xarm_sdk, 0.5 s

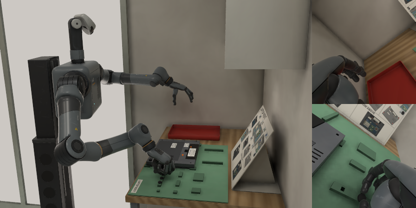R 447 -199 15, -1 1 -100, 94 -35 -1, 3, tips 17 31 108, 25 58 109, 6 44 69, -13 40 61. L 572 400 215, 18 6 -98, -98 1 -18, 85, tips 17 4 124, 28 -97 125, 6 -98 125, -17 -97 121. Base. Camera 453 -1560 666, -2 97 -23, 100 2 -3
right.set_servo_cartesian([446.9, -198.6, 15.2, -179.4, -0.2, 69.8])
right.set_gripper_position(29)
right.move_thumb(16.8, 30.8, 107.8)
right.move_index(24.9, 57.5, 108.9)
right.move_middle(5.6, 43.7, 68.7)
right.move_ring(-13.2, 40.3, 61.0)
left.set_servo_cartesian([572.4, 400.3, 214.6, -169.4, 3.5, -89.9])
left.set_gripper_position(754)
left.move_thumb(16.8, 3.9, 123.7)
left.move_index(28.2, -97.2, 124.9)
left.move_middle(5.6, -98.2, 125.1)
left.move_ring(-17.1, -97.5, 121.0)
base.move(0.0, 0.0, 0.0)

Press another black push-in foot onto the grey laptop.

right.set_servo_cartesian([463.5, -187.6, 44.3, -181.0, -0.8, 76.3])
right.set_gripper_position(1)
right.move_thumb(18.6, 37.9, 105.0)
right.move_index(24.4, 52.0, 106.1)
right.move_middle(5.6, 43.7, 65.2)
right.move_ring(-13.3, 41.7, 57.3)
left.set_gripper_position(750)
left.move_thumb(17.4, 4.3, 123.9)
left.move_index(28.3, -97.7, 125.1)
left.move_middle(5.6, -98.0, 124.8)
left.move_ring(-17.6, -98.1, 121.1)
